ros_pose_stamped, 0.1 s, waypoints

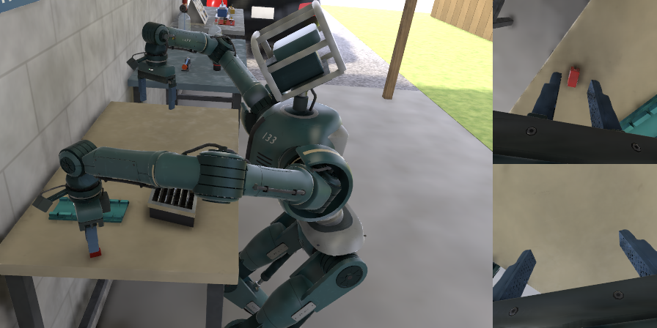R 398 -292 180, 1 1 -100, 76 -65 0, 104. L 550 210 42, 0 0 -100, 26 -97 0, 34. Base. Camera 400 969 656, -21 -85 -48, -98 20 7
right_pose: {position: {x: 0.3975, y: -0.2923, z: 0.1803}, orientation: {x: -0.908, y: -0.419, z: -0.005, w: 0.003}}
right_gripper: {position: 0.1041}
left_pose: {position: {x: 0.5501, y: 0.2104, z: 0.0419}, orientation: {x: 0.991, y: 0.132, z: -0.002, w: 0.000}}
left_gripper: {position: 0.0338}
base: {forward: 0.0000, left: 0.0000, turn_left: 0.000}

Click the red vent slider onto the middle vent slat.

right_pose: {position: {x: 0.3982, y: -0.2998, z: 0.1821}, orientation: {x: -0.908, y: -0.419, z: -0.004, w: 0.001}}
left_pose: {position: {x: 0.5500, y: 0.2109, z: 0.0423}, orientation: {x: 0.990, y: 0.139, z: -0.003, w: -0.001}}
base: {forward: 0.0001, left: 0.0000, turn_left: 0.000}
